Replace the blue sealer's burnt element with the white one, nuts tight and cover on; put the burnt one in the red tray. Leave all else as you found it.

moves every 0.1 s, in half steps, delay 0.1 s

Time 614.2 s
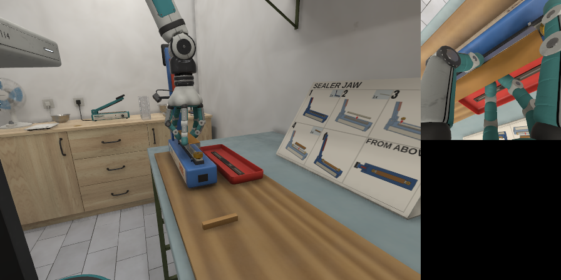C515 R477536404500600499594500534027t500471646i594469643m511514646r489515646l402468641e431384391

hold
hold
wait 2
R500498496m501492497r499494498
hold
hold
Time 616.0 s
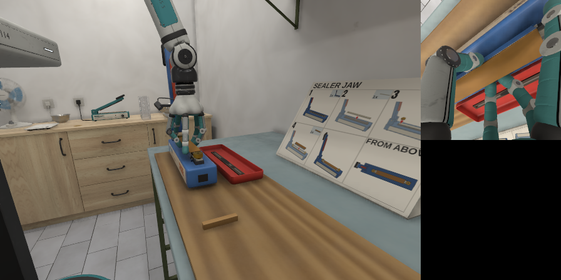C515 R477543404500600499594500533027t500471646i594469643m511514646r489514646l402468641e433389392

hold
R498504497t500511495m502494498r498495498
hold
hold
hold
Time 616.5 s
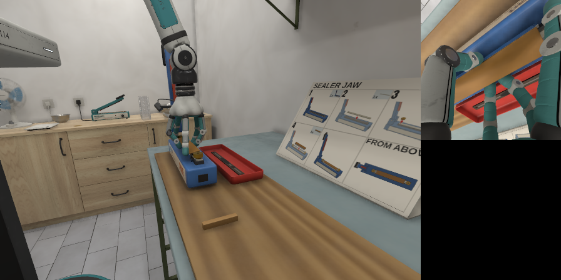C515 R477543404500600499595500533027t500470647i594469643m511513645r489513645l402467641e434389392

R498498497
R498496497
R499496498
hold
R502496499
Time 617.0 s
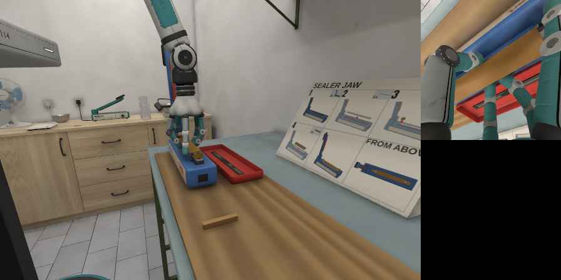C515 R477543404500600499595500533028t500470646i594469643m512513646r488514646l402468641e434389392

R502496499
hold
hold
R499500498499502503500
R499502498499502505500
R499504498499500505500t500512495m501494498r499495499
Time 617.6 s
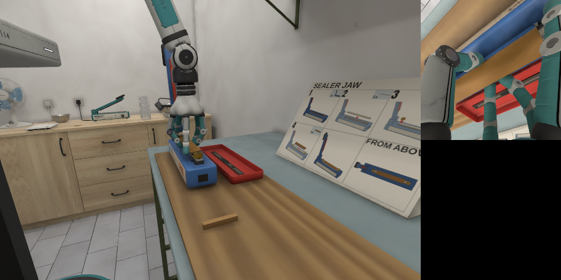C515 R478543404499600499595501532028t500470646i594469643m512513646r488514646l402468641e434389392

R499504498499500505500
R499504498498500508500
R500502500500500507500
R500502500499500505500
R498502497
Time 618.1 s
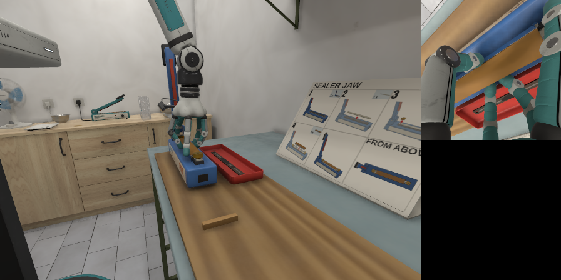C515 R478544404493600498594507532028t500471646i594469643m512514646r488515646l402468641e435392392

R499500498499500503500
hold
hold
Rt500508497m500495499r499495499l499500499
Rt500503499m500498500r500498500
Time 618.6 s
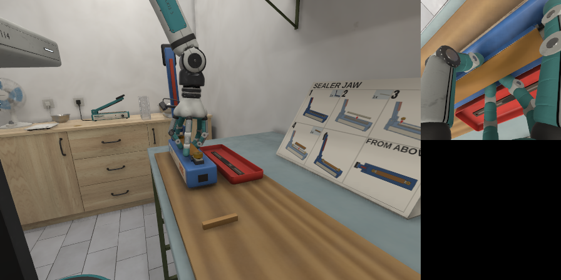C515 R478545404491600497594510532028t500471646i594469643m512514646r488515646l402468641e436393393

Rt500499500m500500499r500501500l499500500
Rm501500500r499501500
R499500498t500499500m501501500
Rm502501500r498501500
Rt500498500m503503500r497503500l500499500
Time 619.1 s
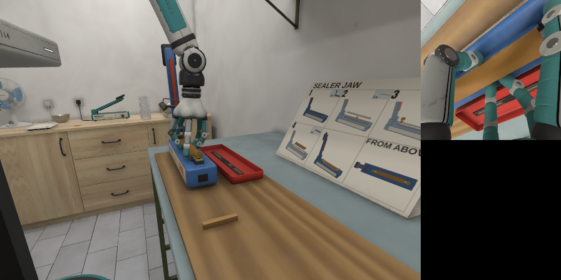C515 R478545404491600497594510532031t500469647i594469643m512515646r488516646l403468642e436393393

Rt500493499i506498496m507509500r493509500l495498497
Rt500489500i511497493m511516500r489516500l491497493
Rt500491500i511496492m512518499r488518499l490498492
Rt500496500i510497493m510517499r489517499l493498494
Rt500501500m507512500r492512500l494499495
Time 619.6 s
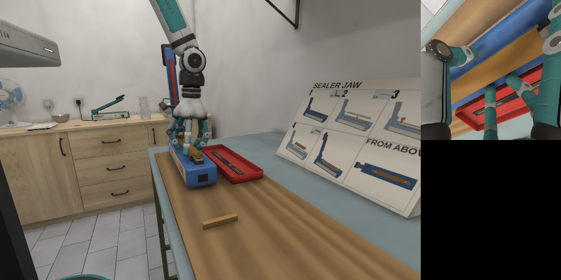C515 R478545404491600497594510532057t500459647i604466637m521527646r480527646l397466638e436393393

Ri506498495l496499497
Rt500503500i504499496r498503501l495499496
Rt500503500i504499497m498497501r500501501
Ri504499496m495493501r504496501l496499497
Ri503499498m495493501r505493501l496499497
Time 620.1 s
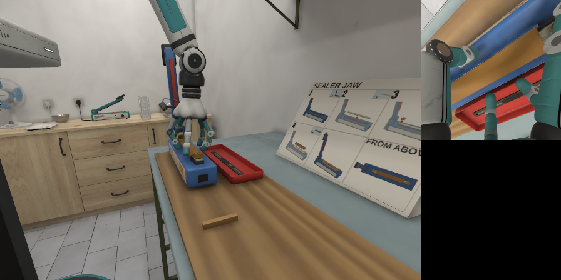C515 R478545404491600497594510532073t500461646i607465634m527538646r472538646l393466635e436393393

Ri504499497m496494500r505493500l496499497
Ri504499496m496494500r504494500l496498496
Ri503499497m496493499r504493499
Ri503499497m496493499r504493499
Rm496493499r504492499l499500499
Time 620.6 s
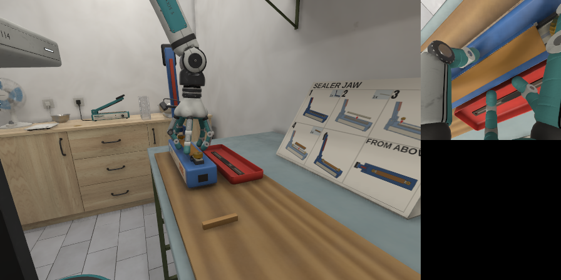C515 R479545405491600497594509532064t500462646i610465632m524534647r476534647l388464630e436393393

R492496495t500497500m498495498r502495499
R492482495t500495500m500497498r500497498
R492462495500500500500i503499497
R496438498501500497500m502501499r498500499
R499420498501500495500m502504501r498503501
R499404498502500492500
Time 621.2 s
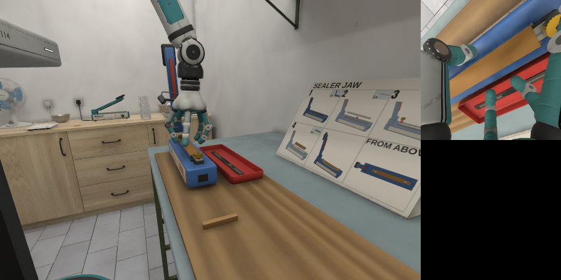C515 R478537404492600497594508532063t500458646i611464631m523530646r477531646l387464629e433387392

R499398498504500491500
R498408497505500492500r499502500
R498428497503500493500
R499460498r500501500
hold
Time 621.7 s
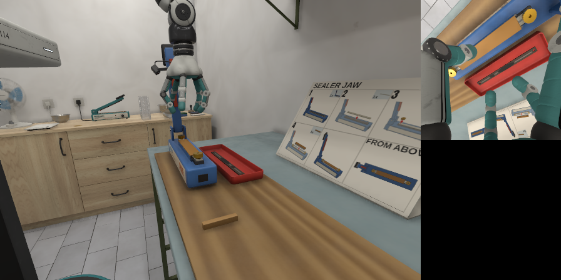C515 R478514404500600500595500532068t500457646i612464630m524534647r475534647l387464629e419369388

Ri502499498
hold
hold
Ri500500499
hold
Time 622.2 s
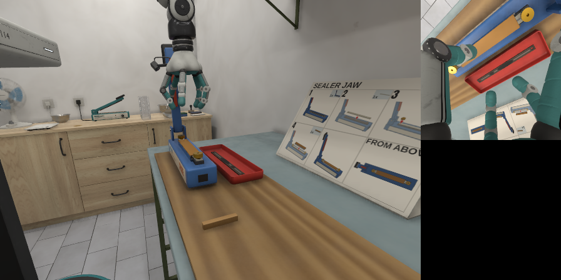C515 R478513404500600500595500532068t500457646i613463629m524534647r475535647l387464629e418369388

hold
Ri503499497
Ri504499496
Ri504499496
Ri504499496
